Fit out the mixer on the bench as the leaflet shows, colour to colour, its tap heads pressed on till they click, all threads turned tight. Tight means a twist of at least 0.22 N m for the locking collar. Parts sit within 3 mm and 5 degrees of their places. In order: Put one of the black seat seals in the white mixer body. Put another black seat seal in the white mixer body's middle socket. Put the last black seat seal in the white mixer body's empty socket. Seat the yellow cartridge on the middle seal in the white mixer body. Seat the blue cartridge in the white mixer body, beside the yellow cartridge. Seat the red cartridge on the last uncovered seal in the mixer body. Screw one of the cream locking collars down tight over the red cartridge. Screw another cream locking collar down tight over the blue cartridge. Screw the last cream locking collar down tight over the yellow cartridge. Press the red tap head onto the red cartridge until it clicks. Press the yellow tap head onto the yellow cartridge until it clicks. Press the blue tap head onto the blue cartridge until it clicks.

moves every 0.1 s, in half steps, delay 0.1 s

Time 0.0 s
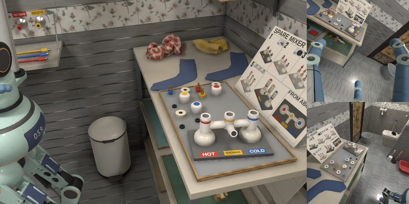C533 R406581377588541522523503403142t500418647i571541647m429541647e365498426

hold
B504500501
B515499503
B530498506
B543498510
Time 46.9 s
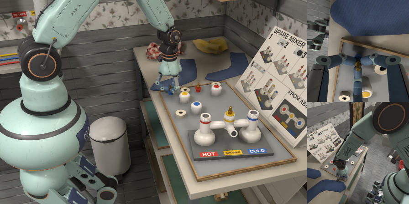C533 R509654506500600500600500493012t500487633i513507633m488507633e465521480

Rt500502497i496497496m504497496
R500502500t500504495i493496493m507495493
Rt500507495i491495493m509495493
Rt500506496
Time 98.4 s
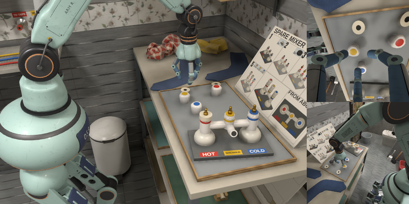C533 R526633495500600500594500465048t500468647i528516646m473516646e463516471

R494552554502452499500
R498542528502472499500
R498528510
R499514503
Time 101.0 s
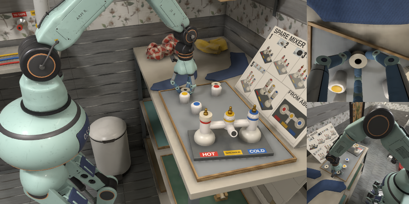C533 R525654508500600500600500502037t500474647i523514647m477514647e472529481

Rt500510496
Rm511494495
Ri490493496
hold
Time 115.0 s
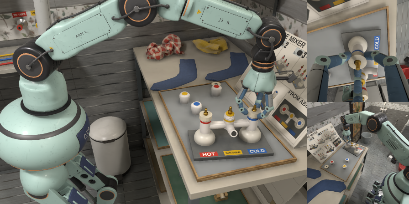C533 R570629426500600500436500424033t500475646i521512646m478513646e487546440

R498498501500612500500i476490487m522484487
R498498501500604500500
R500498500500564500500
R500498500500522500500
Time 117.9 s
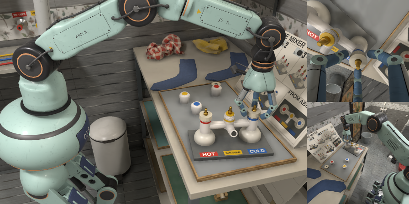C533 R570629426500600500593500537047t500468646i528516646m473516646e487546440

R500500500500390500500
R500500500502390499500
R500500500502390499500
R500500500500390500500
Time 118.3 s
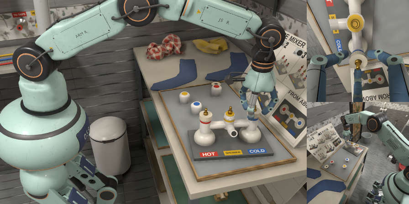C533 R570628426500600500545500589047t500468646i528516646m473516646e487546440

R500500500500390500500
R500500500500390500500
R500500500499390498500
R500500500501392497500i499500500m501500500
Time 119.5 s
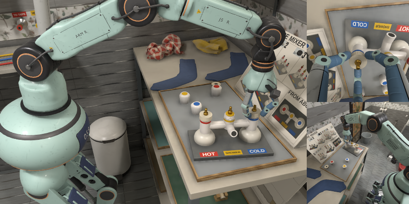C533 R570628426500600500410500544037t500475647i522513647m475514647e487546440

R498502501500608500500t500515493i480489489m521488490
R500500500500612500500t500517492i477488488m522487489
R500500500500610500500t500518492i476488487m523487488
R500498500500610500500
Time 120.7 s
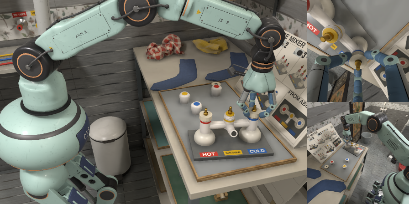C533 R570629426500600500597500522033t500476646i522511646m478512646e487546440

R502500499500610500500
R501500497500610500500
R501498497500612500500
R501498497500610500500
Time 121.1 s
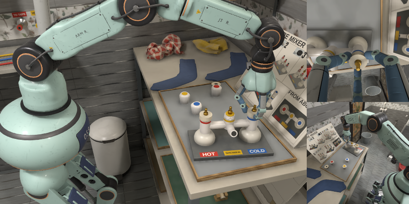C533 R570629426500600500582500443033t500476646i522511646m478512646e487545440

R501500497501610502500
R501500497501612502500
R501498497498612501500
R499498498498612501500
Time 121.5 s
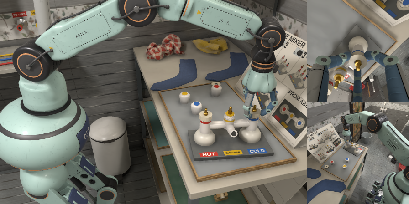C533 R570629426500600501513501401033t500476646i522511646m478512646e487546440

R499500498500610500500
R498500496500610500500
R499498498500610500500
R499498498498612501500
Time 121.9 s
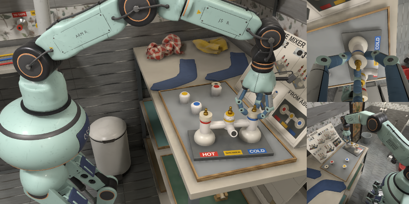C533 R570629426500600500436500423033t500476646i522511646m478512646e487546440

R499500498499612503500
R499500498500604500500t501518492m523489488
R497498499500566500500
hold
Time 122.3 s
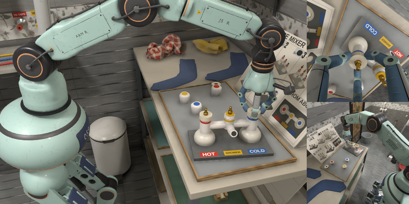C533 R570629426500600500401500490033t500476646i521512646m477512646e487546440

R500500500500504500500
hold
Rt501515494i479491490m520490491
Rt501509496i486495494m512494495
R497498499500498500500t500503499i495498499m504498499
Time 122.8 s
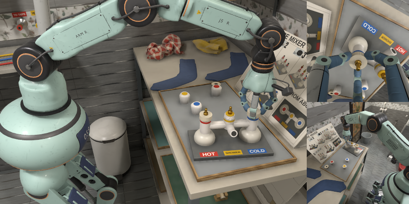C533 R570629426500600500400500494033t500476646i521512646m477512646e487546440

Rt500499500i501500500m499500500
Rt500497500i503502500m498502500
R500500500500492500500t500496500i504503500m496503500
R500500500500456500500
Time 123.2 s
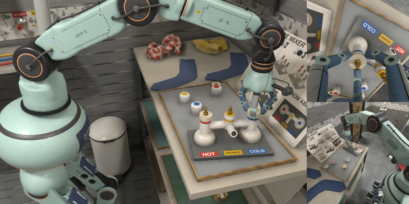C533 R570629426500600500400500491040t500472646i524513646m475514646e487546440

R500500500500420500500t500497500m498501500
R500500500500402500500i502501500m499501500
R500500500500398500500t500498500
R500500500500400500500i501501500
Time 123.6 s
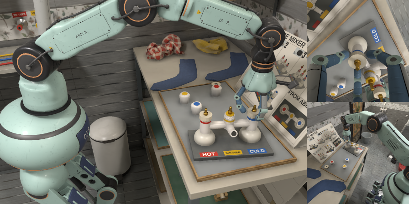C533 R570629426500600500427500431046t500470646i527515646m473515646e487546440

R500500500502400499500
R500500500502400499500t500499500
R500500500500400500500
R500500500500400500500
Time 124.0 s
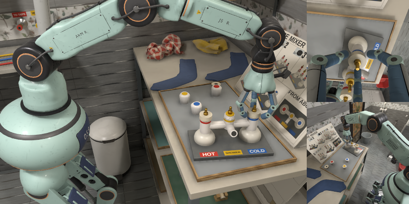C533 R570629426500600500485500401047t500468646i527515646m472515646e487546440

R500500500500400500500
R500500500502400499500
R500500500502398499500
R500500500500400500500
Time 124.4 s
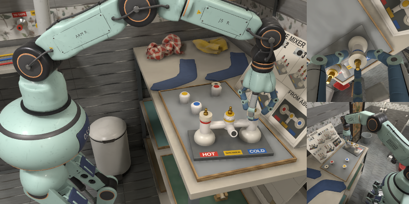C533 R570629426500600500558500418047t500468646i527515646m472515646e487546440

R500500500500400500500
R500500500500400500500
R500500500500400500500m501500500
R500500500502400499500t500505499i493496498m507496498
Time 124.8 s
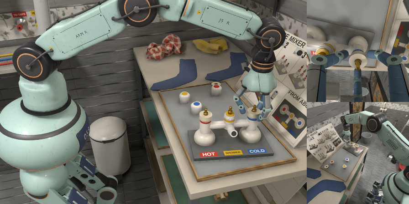C533 R570629426500600500598500480047t500468646i527515646m472515646e487546440

R500500500502406499500t500504500i497498500m504498500
R500500500500442500500t500504500i497498500m504498500
R500500500500478500500t500503501i502501501m502499501
Rt500504501m503498501
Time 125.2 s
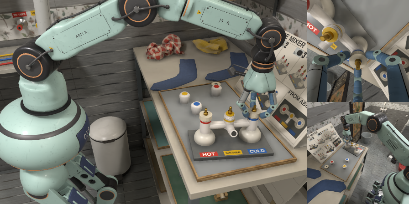C533 R570629426500600500594500534039t500472646i524514646m477513646e487546440

R500500500500506500500t500504500m504498500
R500500500500540500500i497498499m503498499
R500502500500576500500t500507497i490494497m509495496
R501502502498592501500t500511495i486492494m513491493
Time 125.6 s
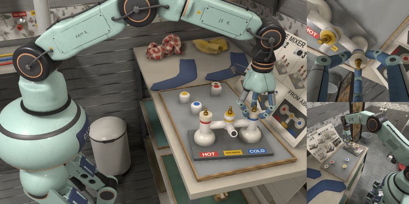C533 R570629426500600500599500515037t500474647i525514646m479513647e487546440

R501500502498596501500t500513494i484491493m515490492
R501500502500596500500t500515493i483490492m517489491
R500500500500596500500t500517493i482489492m519488490
R500500500500596500500t500518492i480488490m521487488
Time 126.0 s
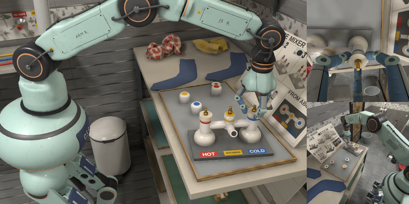C533 R570629426500600500584500446034t500475646i522513645m480512646e487546440

R503500501500596500500t500519491i479487489m522486487
R503498501500596500500
R502498499500598500500
R502500499500596500500
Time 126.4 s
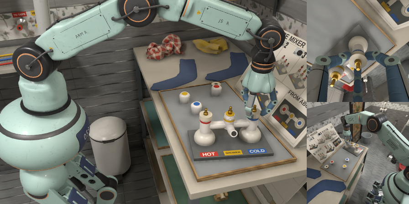C533 R570629426500600500527500404033t500475646i522513645m479511646e487546440

R502498499500594500500
R502498499498582501500
R504498498498570501500
R504500498500556500500i477491489m519482487
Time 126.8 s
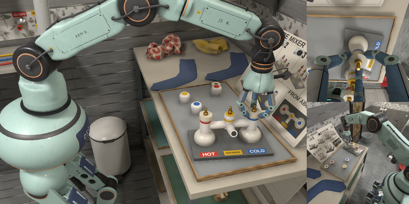C533 R570629426499600500463500407033t500475646i524510645m482515646e487546440

R502498499499542498500i477494490m517479487
R501498497499524498500i475497490m515476487
hold
Ri475499490m514474487
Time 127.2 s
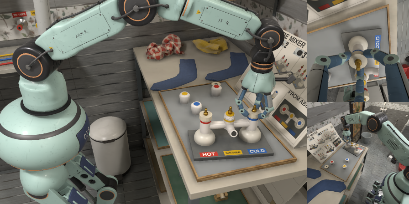C533 R570629426500600500442500419033t500475646i524507645m483517646e487545440

hold
R501498497500504500500i474500490m514473486
R502498499500516500500i475501490m514472486
R502498499500528500500
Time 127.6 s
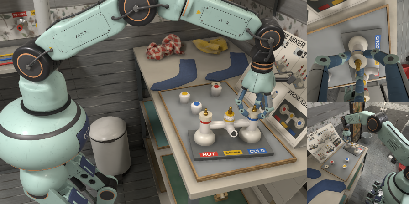C533 R570629426500600500440500420033t500475646i524508645m482516646e487546440

R501498497500522500500i475502490m513471486
hold
Ri473503490m517477486
hold
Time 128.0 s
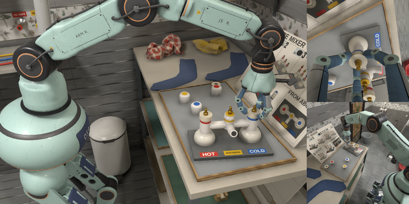C533 R570629426500600500432500427033t500476646i524508645m478509646e487546440

Rt500514494i480499493m517487491
Rt500505498i493500498m505494497
Rt500499500i501500500m499500500
Rt500497500i503501500m497501500
R501500497t500496500i504503500m496501500
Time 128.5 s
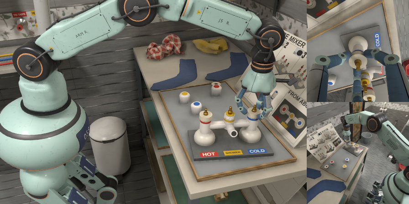C533 R570629426500600500432500427037t500474646i525508645m476511646e487546440

hold
Ri501501500
Rt500499500i500502500m498502500
Rt500498500i499503501m499503500
Ri500504501m499503500
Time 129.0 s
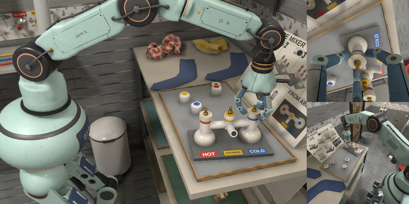C533 R570629426500600500431500428044t500470646i528511645m473513646e487546440

hold
Ri500502500m500502500
hold
R500498500i500501500
R498490501
R496478502
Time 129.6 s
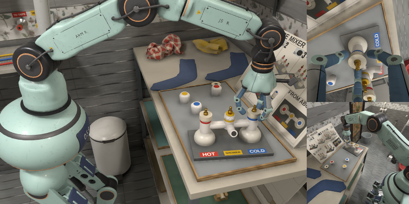C533 R570629426500600500431500428047t500469646i527515646m473516646e487546440

R491458504500496500500
R481442511500490500500
R465440534500472500500
R453450560500452500500
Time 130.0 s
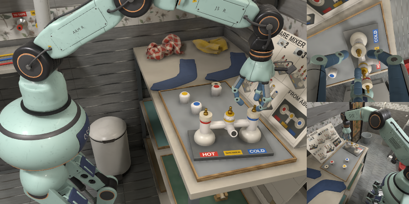C533 R567619428500600500435500424047t500469646i527515646m473516646e484540441

R451470583500438500500
R457492596500430500500
R466510600501428502500
R473520601501428502500
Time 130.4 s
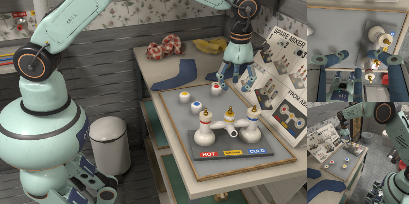C533 R556615449500600500485500401047t500469646i527515646m473516646e474525451

R478526599500430500500
R482530602500430500500
R485534600501430502500
R489538598503432501500
